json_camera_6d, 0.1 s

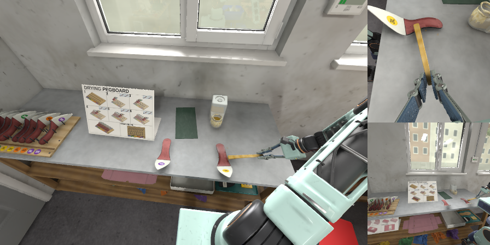R 414 173 797, -50 38 77, -4 -91 42, 12. Base. Head 6 49. Camera 761, 0 -66 -75
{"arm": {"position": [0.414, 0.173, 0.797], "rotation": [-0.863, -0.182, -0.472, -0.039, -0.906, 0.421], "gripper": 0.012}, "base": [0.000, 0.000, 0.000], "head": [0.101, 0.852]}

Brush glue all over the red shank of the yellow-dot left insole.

{"arm": {"position": [0.403, 0.193, 0.787], "rotation": [-0.863, -0.222, -0.455, -0.039, -0.866, 0.498], "gripper": 0.009}, "base": [0.000, 0.000, 0.000], "head": [0.098, 0.850]}
